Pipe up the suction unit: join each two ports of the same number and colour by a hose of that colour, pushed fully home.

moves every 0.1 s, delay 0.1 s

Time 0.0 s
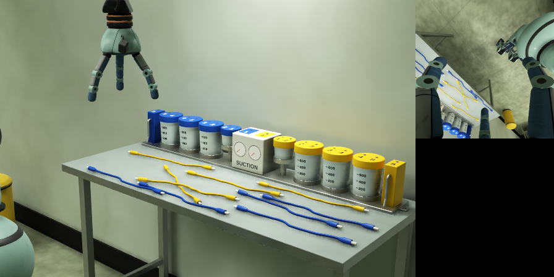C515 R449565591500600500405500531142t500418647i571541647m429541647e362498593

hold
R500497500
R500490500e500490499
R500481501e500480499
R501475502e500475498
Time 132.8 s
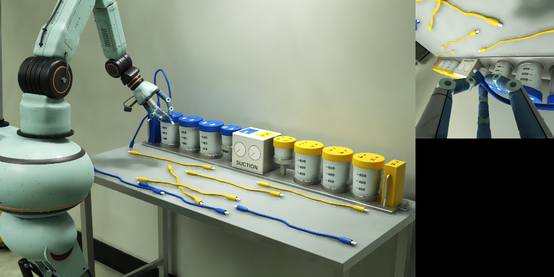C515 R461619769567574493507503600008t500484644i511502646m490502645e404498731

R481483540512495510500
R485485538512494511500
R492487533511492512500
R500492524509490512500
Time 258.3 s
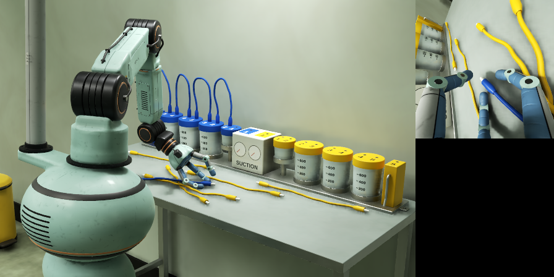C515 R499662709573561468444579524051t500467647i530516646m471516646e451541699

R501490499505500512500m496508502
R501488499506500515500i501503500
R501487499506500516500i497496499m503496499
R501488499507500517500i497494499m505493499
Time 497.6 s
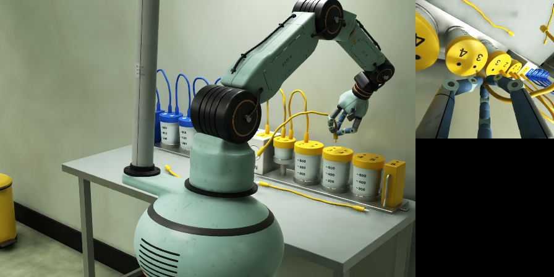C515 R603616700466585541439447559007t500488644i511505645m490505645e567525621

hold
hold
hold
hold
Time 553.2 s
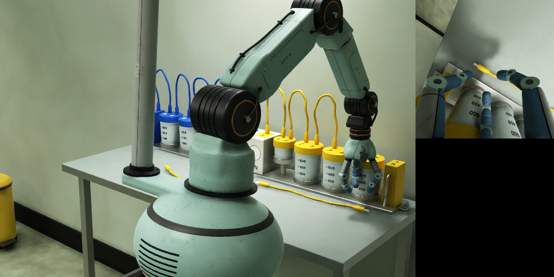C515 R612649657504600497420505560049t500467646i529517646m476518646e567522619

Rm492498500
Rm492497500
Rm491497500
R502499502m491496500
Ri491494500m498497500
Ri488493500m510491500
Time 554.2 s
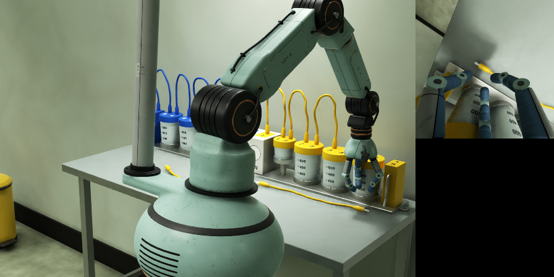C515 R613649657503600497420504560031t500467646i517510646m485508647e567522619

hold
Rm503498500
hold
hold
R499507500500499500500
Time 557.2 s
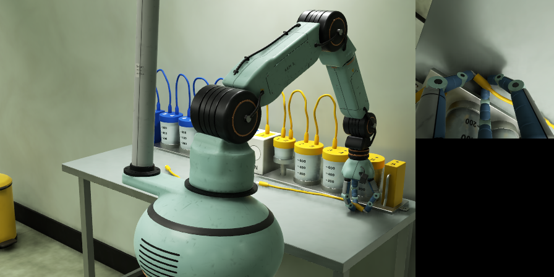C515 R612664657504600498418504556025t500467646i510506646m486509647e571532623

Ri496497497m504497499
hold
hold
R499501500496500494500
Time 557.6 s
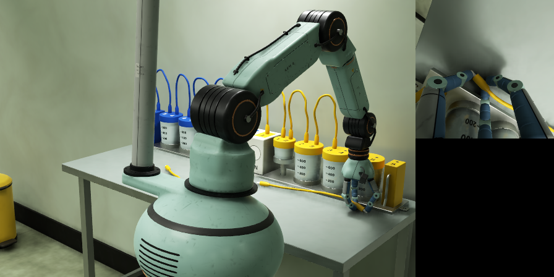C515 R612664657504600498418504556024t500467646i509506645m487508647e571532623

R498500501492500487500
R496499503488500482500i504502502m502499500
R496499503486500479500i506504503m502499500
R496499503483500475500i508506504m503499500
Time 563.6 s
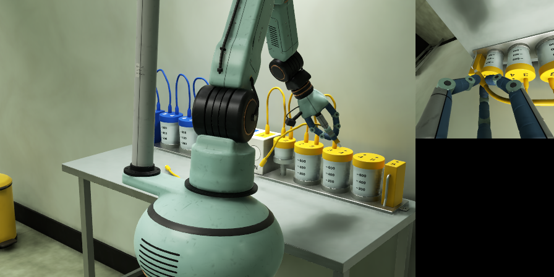C515 R591610663558582504505492600008t500483644i510503646m492503645e532493609

hold
hold
hold
hold
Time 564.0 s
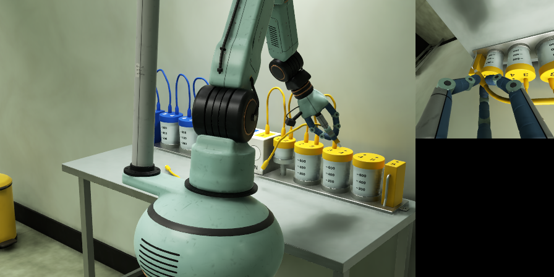C515 R591610663558582504505492600008t500483644i510503646m492503645e532493609

hold
hold
hold
hold
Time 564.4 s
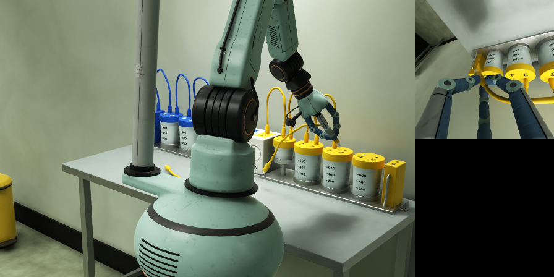C515 R591610663558582504505492600008t500483644i510503646m492503645e532493609

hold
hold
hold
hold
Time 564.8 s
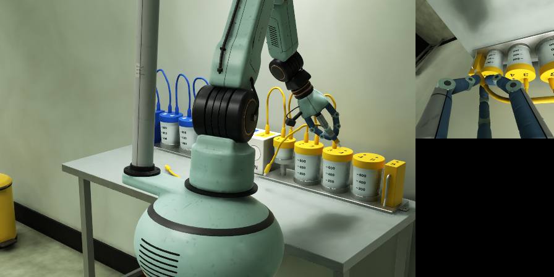C515 R591610663558582504505492600008t500483644i510503646m492503645e532493609

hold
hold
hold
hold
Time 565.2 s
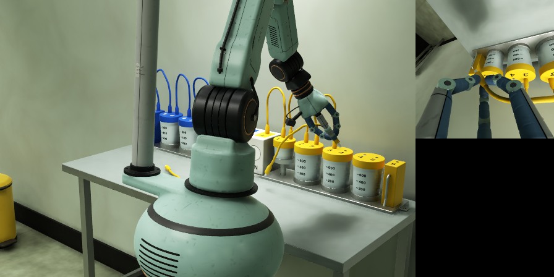C515 R591610663558582504505492600008t500483644i510503646m492503645e532493609

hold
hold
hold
R504500502502497504500
R509501504503493508500
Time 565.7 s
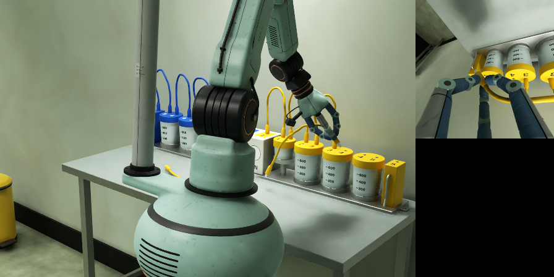C515 R592611664556583506503491600008t500483644i510503646m492503645e533493608

R513501505504490510500
R516501507505488511500
R516500508505488511500
R516500508505488511500
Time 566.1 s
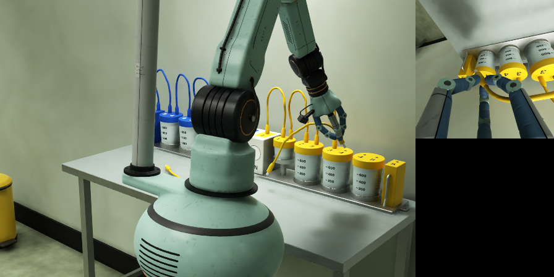C515 R597611667540590519489484598008t500483644i510503646m492503645e538493605

R516500507505488511500
R516501506505489510500
R515502507505489510500
R515502508505488511500
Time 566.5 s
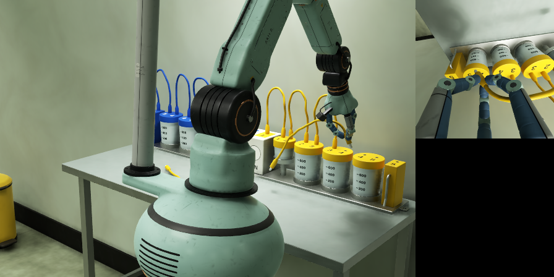C515 R604612670522593531476474594008t500483644i510503646m492503645e546496604

R516502509505487512500
R516501511505486511500
R516502511504485511500
R516503511503485510500
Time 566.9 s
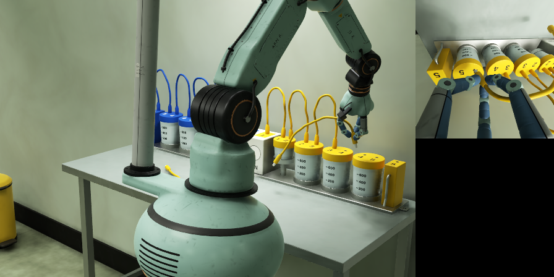C515 R610612675499592539463464585008t500483644i510503646m492503645e557503606

R517504512503484509500
R516505512502484507500
R516506512502484506500
R515506513502483506500
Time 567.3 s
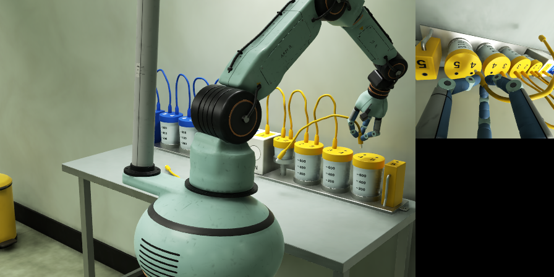C515 R617614680479590539448456573008t500483644i509503646m492503645e569516610

R514506512501485506500
R511504509501489504500
R506502505501493502500
R502501502
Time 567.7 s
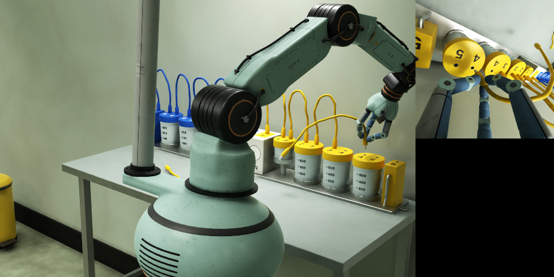C515 R621616684467588535439452562008t500483644i509503646m492503645e576530614

hold
hold
hold
hold
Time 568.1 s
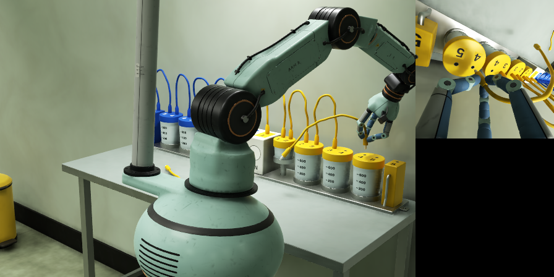C515 R621616684467588535438452562008t500483644i509503646m492503645e576530614

hold
hold
hold
hold
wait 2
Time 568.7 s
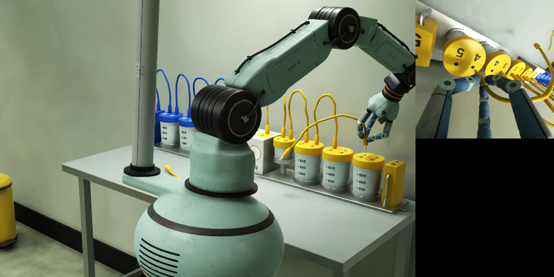C515 R621616684467588535438452562008t500483644i509503646m492503645e576530614

hold
hold
R501502499499500501500
R501505499498500500500
R501506499
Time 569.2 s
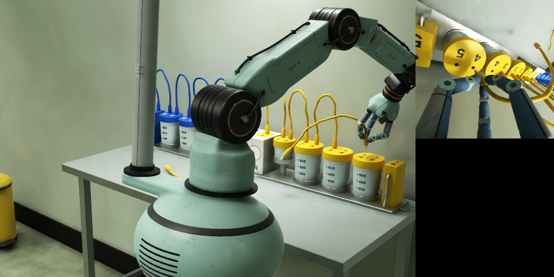C515 R622617683467588534438453563008t500483644i509503646m492503645e577531615

R500506499499500500500
R500506501
R500506504
R500506505
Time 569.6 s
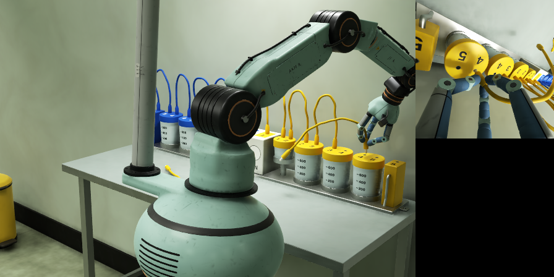C515 R622620684467588533438453563008t500483644i509503646m492503645e577533615

R500505505
R500505505
R499505504
hold
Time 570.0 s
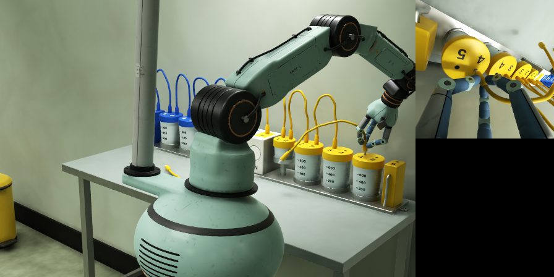C515 R622622686467588533438453563008t500483644i509503646m492504645e578535617

R500501501
hold
hold
hold
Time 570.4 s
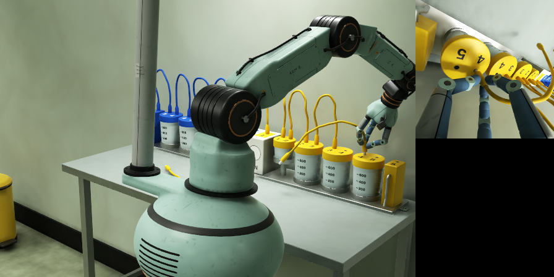C515 R622622686467588533438453563008t500483644i509504646m492504645e578535617

hold
hold
hold
hold
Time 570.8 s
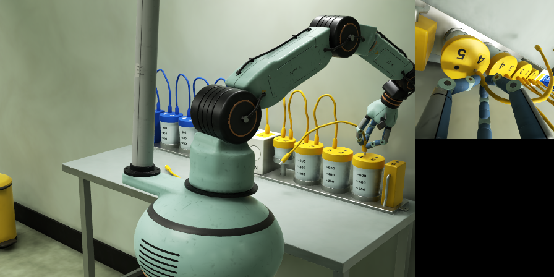C515 R622622686467588533438453563008t500483644i509504646m492504645e578535617

hold
hold
hold
R500502500
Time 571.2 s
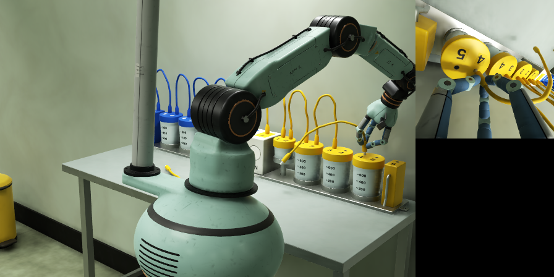C515 R622622686467588533438453563008t500483644i509504646m492504645e578535617

R500503500
R501504499501500503500
R502505499502500505500
R503505499502500507500
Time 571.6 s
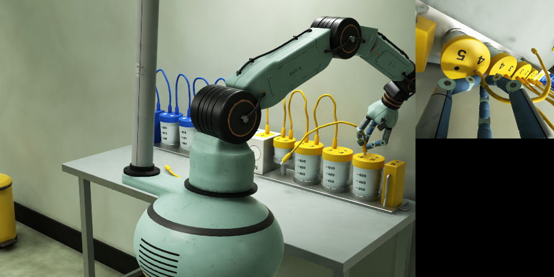C515 R622623686464587534440450563008t500483644i509504646m492504645e579537616

R503504499502500507500
R502504500
hold
hold
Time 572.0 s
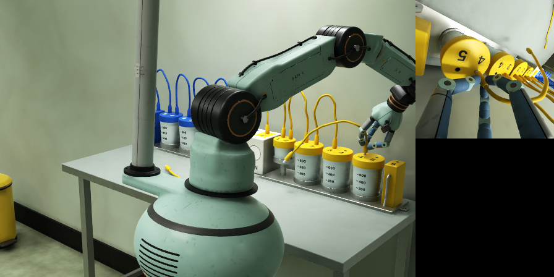C515 R623623685459584536443446562008t500483644i509504646m492504645e581541616

hold
hold
hold
R500504500t500524485i465481468m533482470
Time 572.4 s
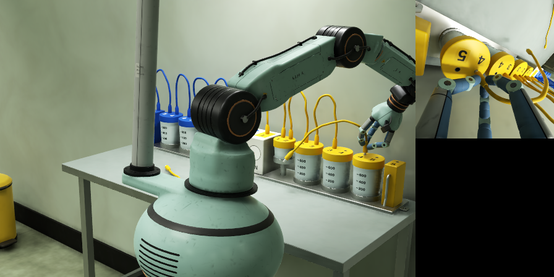C515 R623623685459584536443446562008t500483644i509504646m492504645e581541616

R500507500t500531478i459478455m539478458
R500509500t500532477i458477453m539478456
R500511501
R500511500m539477456
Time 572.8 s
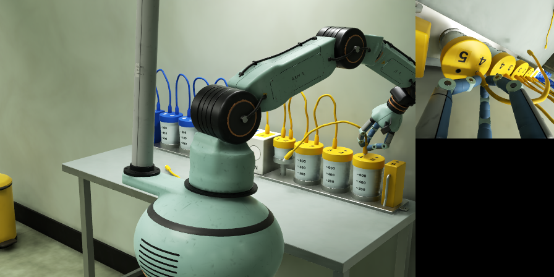C515 R623624685459584536443446562007t500485643i509505646m492505644e582542616

R499512500
R499514501
R500514501
R500514501
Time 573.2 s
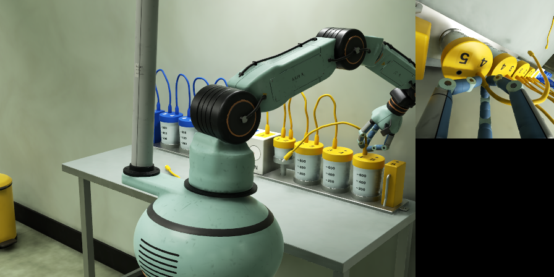C515 R623625685459584536443446562007t500486642i509506646m493506644e582543616

R500513501
R500514501
R500515501
hold
R499515502
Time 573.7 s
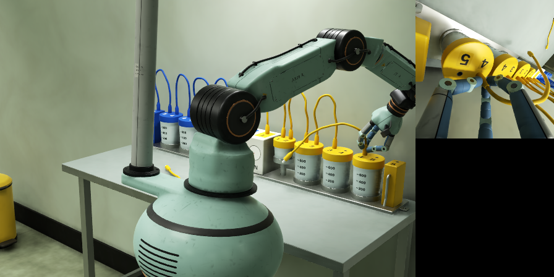C515 R623626685459584536443445561007t500487642i509507646m493507644e582543616

hold
hold
hold
hold
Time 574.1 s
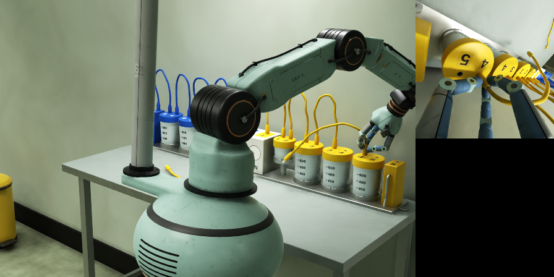C515 R623626685459584536443445561007t500487642i509507646m493508644e582543616

Rt500528481
hold
hold
R499515502
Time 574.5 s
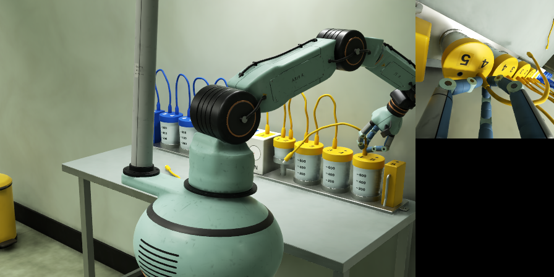C515 R623626685459584536443446561007t500487641i509507646m493508644e582543616

hold
hold
hold
hold
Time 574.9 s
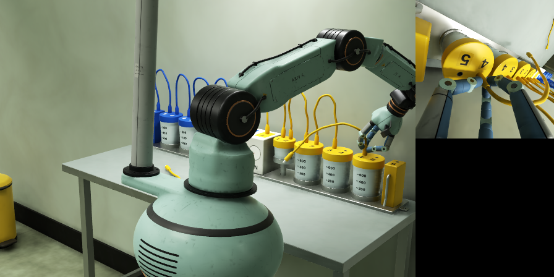C515 R623626685459584536443446561007t500487641i509507646m493508644e582543616

hold
hold
hold
hold
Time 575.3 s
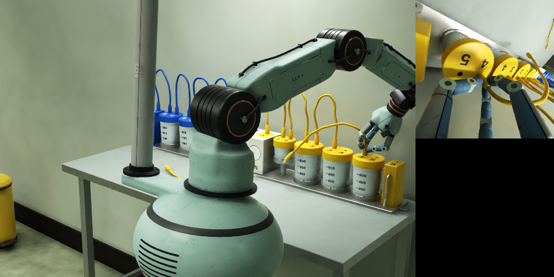C515 R623626685459584536443446561007t500487641i509507646m493508644e582543616

hold
R499514502
R499506502t500524484i462476460m534476463
R499499502t500510495i480487483m517487485
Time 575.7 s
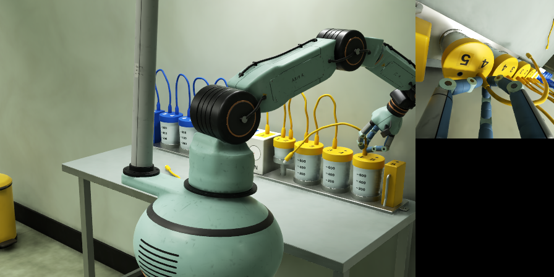C515 R623626685459584536443446562007t500486642i509506646m493507645e582543616

R500498501t500494503i505502499m493501500
R500498501t500489504i513507501m485506502
R501493501t500489504i514508501m483508502
R500486500t500490503m488506502
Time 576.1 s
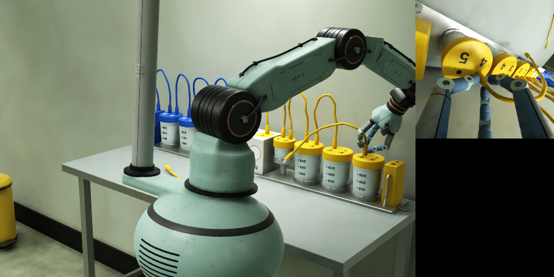C515 R623624685459584536443446562028t500476646i519511646m482511646e581542616

R499478499t500497501i504503501m496502501
R496471498t500501499
R487465497500500498500t500502499i499500500
R476463496500500496500i499499500
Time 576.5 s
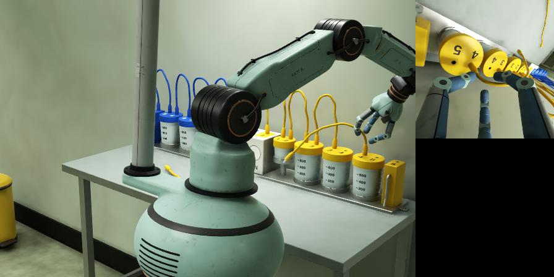C515 R621611685460584536443446562036t500474646i523513647m477513647e578532614

R464472496500500494500
R457485495501500492500
R452495496501500491500
R451502496500500491500
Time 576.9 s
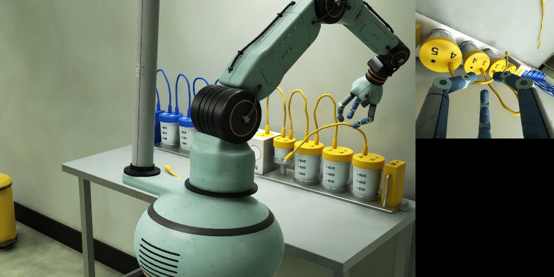C515 R603603684470588538437452561035t500474646i522513647m478513647e562510610

R451508498500500491500
R452513502501501491500
R455520507501501491500
R460525510500500491500
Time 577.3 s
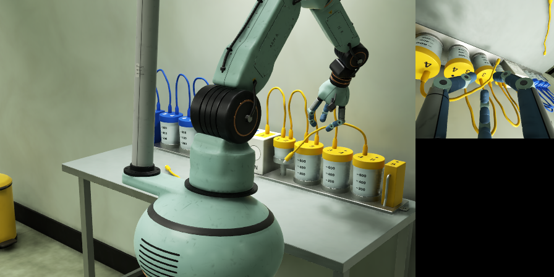C515 R583609685483590539432461562035t500474646i522513647m478513647e548499608

R463529514500500491500
R466530515501500492500
R474525513501500494500
R482517509500500496500
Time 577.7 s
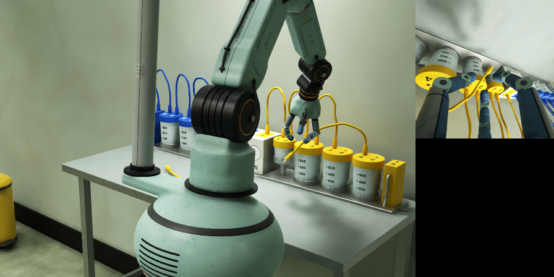C515 R569621691494592540428469561035t500474646i522513647m478513647e542500615

R491510505
R497504501
R500501500501501500500
hold
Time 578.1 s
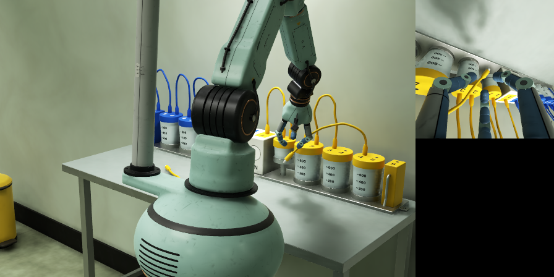C515 R567623692496592540427470562035t500474646i522513647m478513647e541501617

hold
R500504503501496501500
R501509506503493502500
R502512509505491502500
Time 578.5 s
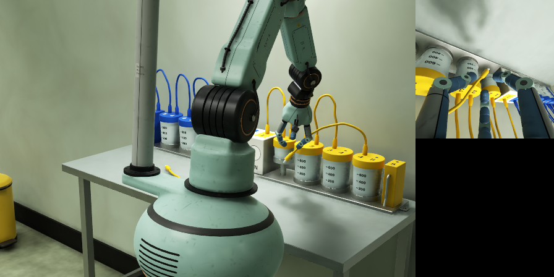C515 R567625694493591542425468557035t500474646i522513647m478513647e542503618

R502514510506489502500
R503514511507488503500
R503515512506489503500
R502518515505491502500
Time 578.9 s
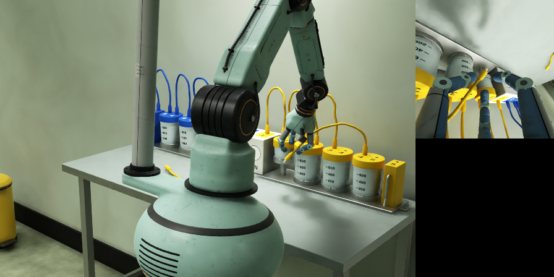C515 R568631699482586548418460541035t500474646i522513647m478513647e549510622

R501519517503494501500
R501516514
R500511510
R500506505
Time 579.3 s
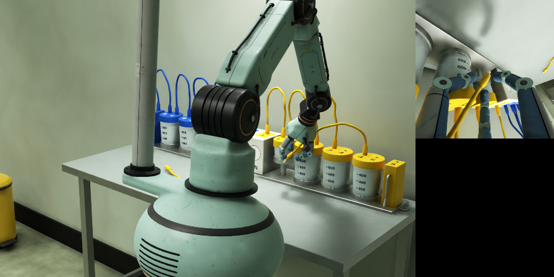C515 R568638705479585549416459535035t500474646i522513647m478513647e552518628

R500502502
hold
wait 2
Rt500511500i489494500m511494500
R500500501
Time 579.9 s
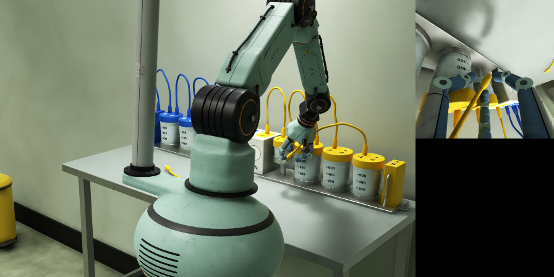C515 R568639705479585549416459535035t500475646i522513647m478513647e552518628

Rt500512500i489494499m511494499
Rt500505498i493496496m507496496
Rt500517491i478487485m522487485
Rt500529479i465479467m536479467
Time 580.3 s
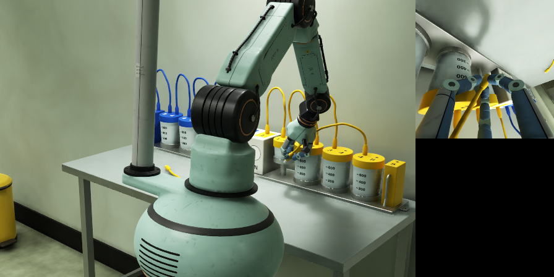C515 R568639706479585549416459535012t500486646i512507646m488507646e552518628

Rt500535472i459477456m541476456
hold
Ri461478457
R499501499t500533474
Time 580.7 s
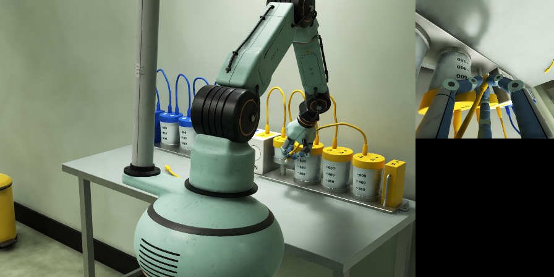C515 R568639706479585549416459535008t500488644i509506645m489507645e552518628

hold
hold
hold
R493496491
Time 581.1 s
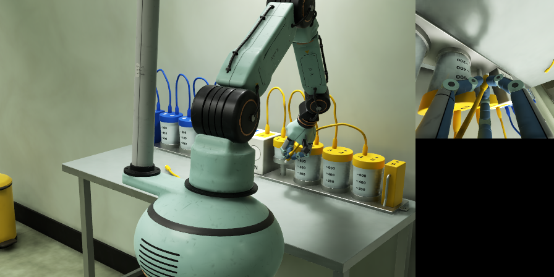C515 R568639706479585549416459535008t500488644i510506645m489507645e552518628

R488492481498502499500
R492484475495505496500
R500479474493508495500
R507476476492509494500
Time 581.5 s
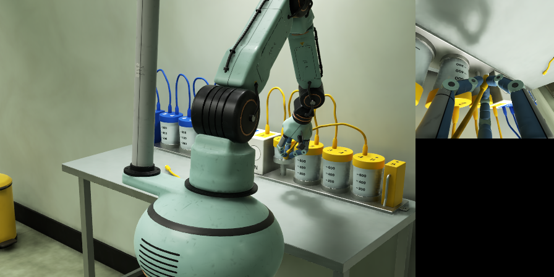C515 R565633696486588545417465543008t500488644i510506645m489507645e546509622

R513474479490510494500
R518475483490510493500
R523478486490510493500
R528481490490510494500
